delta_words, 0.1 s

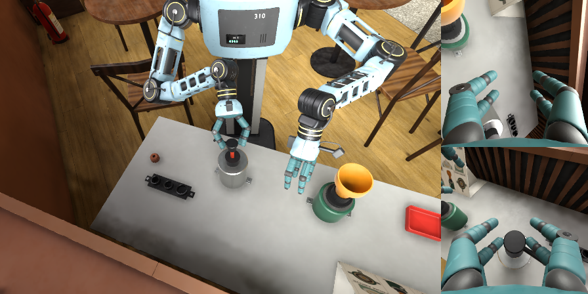R -2 700 432, 7 62 -78, -100 0 -9, 49, tips 19 -33 131, 19 32 131, -19 27 130, -19 -27 129. L 179 688 294, -13 82 -56, -48 -54 -69, 55, tips 19 36 131, 19 -35 131, -19 -35 131, -19 36 131. Base. Camera 960, -5 86 51, 100 5 0

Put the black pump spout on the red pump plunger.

R up 12t500501500i500500500m500503500r500498501 L right 0 open 1i500500500m500500501r500500500 B500500500
